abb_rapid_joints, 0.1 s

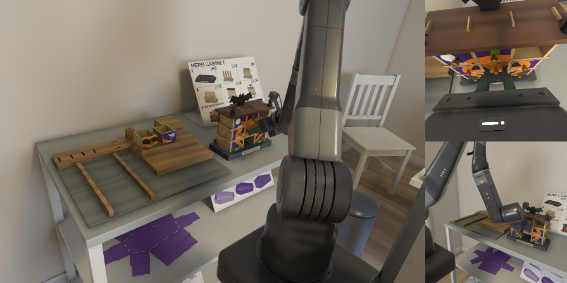R joints 47 45 112 -65 -38 26, 498 -324 94, 77 -1 -64, -1 -100 0, 26. Torso joints 469. Base. Camera -162 448 547, 68 -58 -45, -62 -78 7
MoveAbsJ [46.7,45.3,112.5,-65.5,-37.7,26.4], vmax, fine, tool0;
g_MoveTo 26.2;
Set_torso [468.8];
Set_base [0.0,0.0,0.0];

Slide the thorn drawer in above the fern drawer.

MoveAbsJ [48.3,42.8,114.7,-67.5,-38.1,27.1], vmax, fine, tool0;
Set_base [-0.1,-0.2,0.0];
